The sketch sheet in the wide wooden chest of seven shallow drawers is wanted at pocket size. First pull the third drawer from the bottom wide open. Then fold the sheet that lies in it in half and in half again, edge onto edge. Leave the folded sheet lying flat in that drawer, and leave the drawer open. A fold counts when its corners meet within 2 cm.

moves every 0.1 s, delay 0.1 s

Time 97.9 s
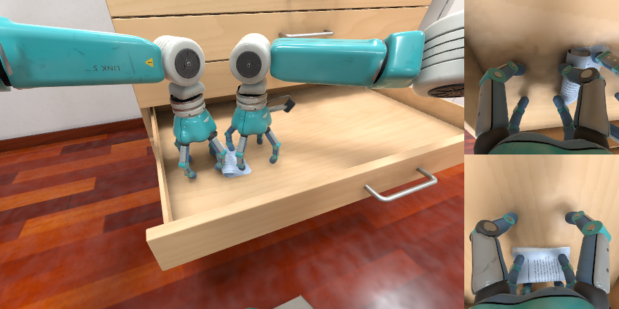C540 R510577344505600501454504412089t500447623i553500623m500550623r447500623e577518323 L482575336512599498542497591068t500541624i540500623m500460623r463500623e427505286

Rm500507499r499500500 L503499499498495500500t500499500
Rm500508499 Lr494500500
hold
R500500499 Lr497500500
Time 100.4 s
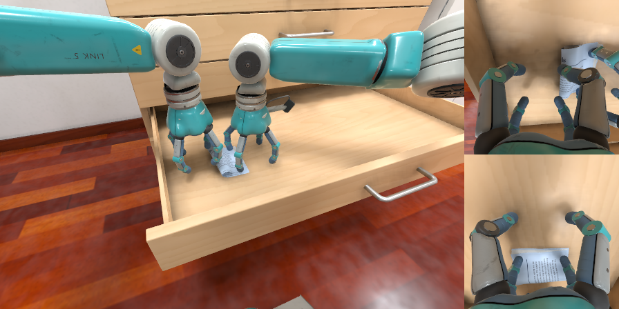C540 R509577344505600501453504412094t500448623i553500623m500555623r444500623e576518323 L480569335506600503541494591066t500540623i540500623m500460623r461500623e423502288

R501500500
Rr502500501
Rm500498501r503500501
R500498500m500497501
R500496500r504500501
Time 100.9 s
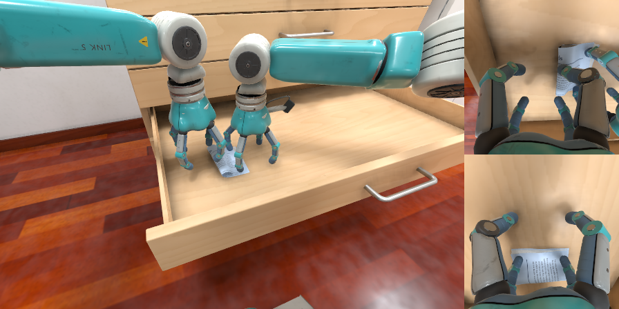C540 R509577344505600501453503412094t500448623i553500623m500555623r444500623e576518323 L481568335505600502540496592066t500540623i540500623m500460623r460500623e424501288

R500494499501499499500
R500492499m500499500
R500491500r501500500
R499490500
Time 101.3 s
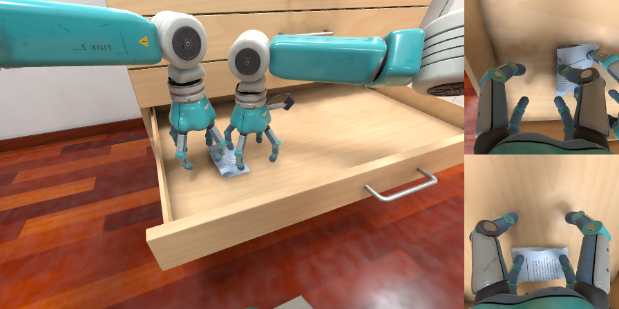C540 R509575344506600502454505411091t500447623i553500623m500552624r447500624e576517324 L481568335505600502540496592066t500540623i540500623m500460623r460500623e424501288

R499490499
R499490499m500501500
R499491500r499500500
R499494500
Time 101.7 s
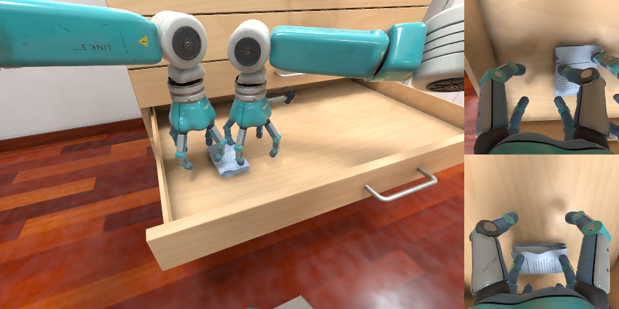C540 R509571344506600502454505411092t500447623i553500623m500552624r448500624e576516325 L481568335505600502540496592066t500540623i540500623m500460623r460500623e424501288

hold
hold
L502503506499499504500
L504507512497498507500
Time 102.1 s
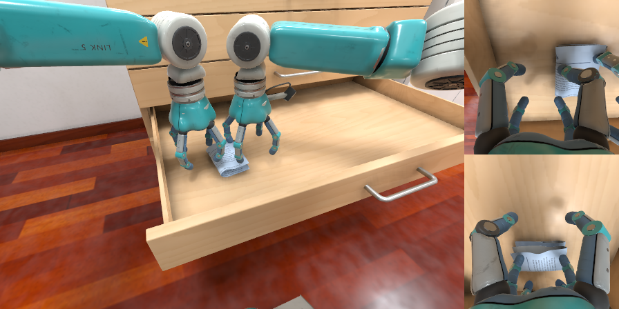C540 R509570344506600502454505411092t500447623i553500623m500553624r447500624e576516325 L481568335504600502540497592066t500540623i540500623m500460623r460500623e426501288

L504509510497498507500
L502509506499499505500
L500509502
L499508500500500500500
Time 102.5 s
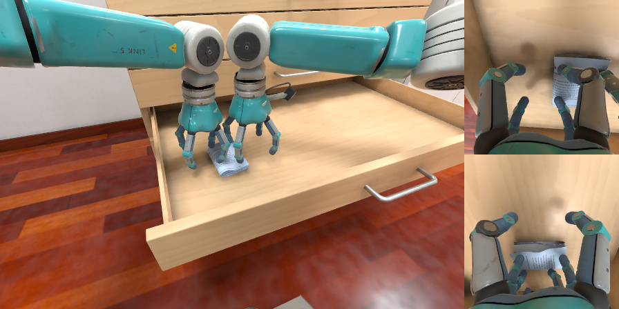C540 R509571344506600502454505411092t500447623i553500623m500553624r447500624e576516325 L482572339495600498538503593066t500540623i540500623m500460623r460500623e436500289

L498508499
L499506499
hold
L500500500
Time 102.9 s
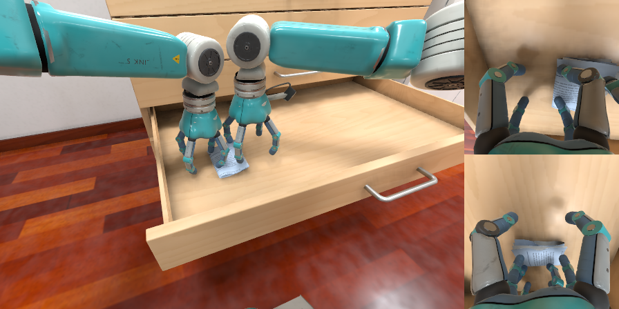C540 R509571344506600502454505411092t500447623i553500623m500553624r447500624e576516325 L481576339496600498538504593066t500540623i540500623m500460623r460500623e438502288

hold
hold
hold
hold
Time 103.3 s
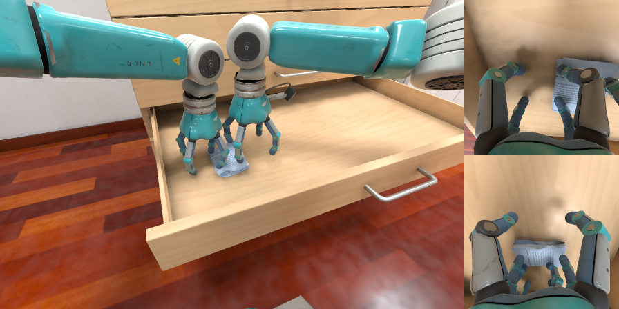C540 R509571344506600502454505411092t500447623i553500623m500553624r447500624e576516325 L482576339496600498538503593066t500539623i540500623m500460623r460500623e438502288

L500500499
L500501499t500501500
hold
hold
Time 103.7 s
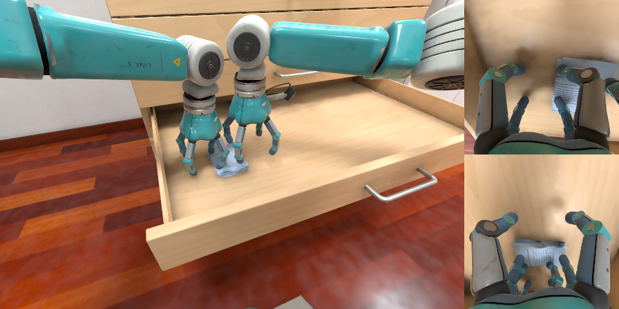C540 R509571344506600502454505411092t500447623i553500623m500553624r447500624e576516325 L482577339496600498538503593067t500540623i540500623m500460623r460500623e438502287

hold
L500500500
Lr500500499
Lt500500499
hold
L500500499
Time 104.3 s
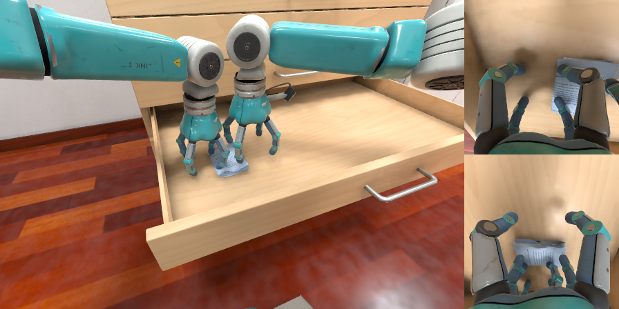C540 R509571344506600502454505411092t500447623i553500623m500553624r447500624e576516325 L482577339496600498538503593067t500540623i540500623m500460623r460500622e438502287

Lr500500501
L500500500t500500501
hold
hold
hold
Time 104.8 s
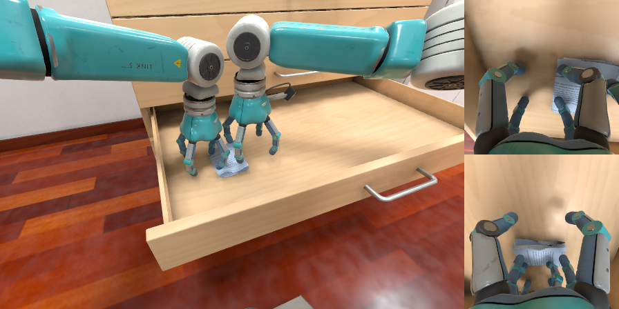C540 R509571344506600502454505411092t500447623i553500623m500553624r447500624e576516325 L482577339496600498538503593067t500540623i540500623m500460623r461500623e439502287

L500493499
L500488498500499501500
L502487495
L504490492
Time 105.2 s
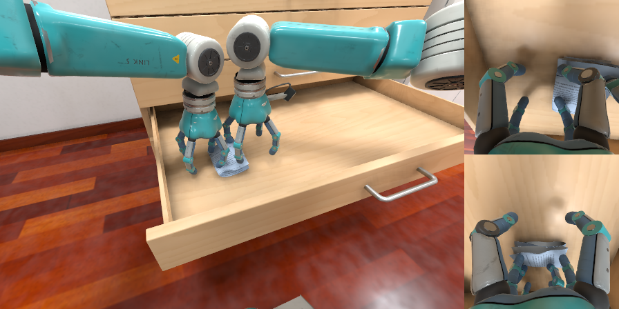C540 R509571344506600502454505411092t500447623i553500623m500553624r447500624e576516325 L482574338495600498537504593067t500540623i540500623m500460623r460500623e436501288

L505495488500500501500
L506499487
L504503490
L502506494
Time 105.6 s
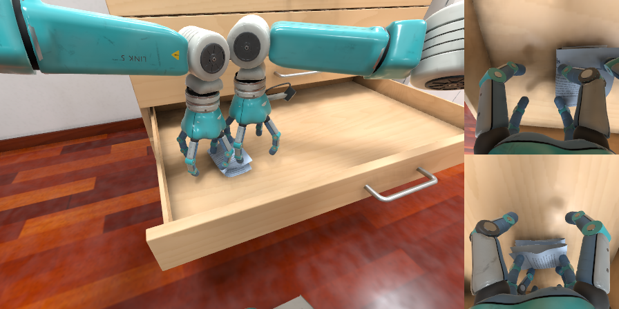C540 R509571344506600502454505411092t500447623i553500623m500553624r447500624e576516325 L484573333494600498537504593067t500540623i540500623m500460623r460500623e434502288

L501507496
L500507498
L500504499
hold
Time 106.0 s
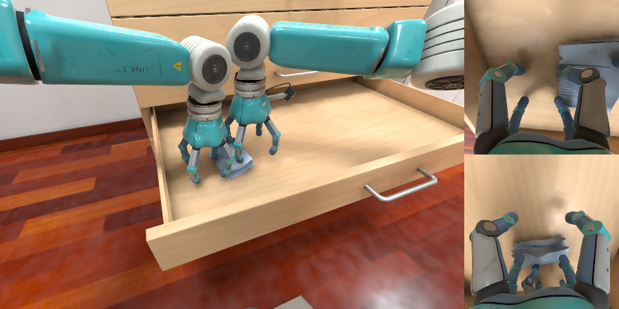C540 R509571344506600502454505411092t500447623i553500623m500553624r447500624e576516325 L484577332494600498537504593067t500540623i540500623m500460623r460500623e435503287

hold
hold
L500500500
Lt500499500
